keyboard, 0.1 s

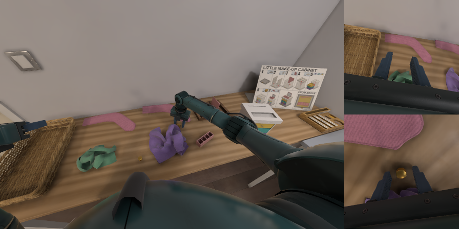R 46 562 492, -2 100 1, 90 2 -43, 44. L -455 286 247, -13 55 82, 99 0 16, 38. Base. Head -15 44. Camera 587, 0 69 72, 100 0 0

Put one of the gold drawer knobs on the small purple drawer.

R> x40
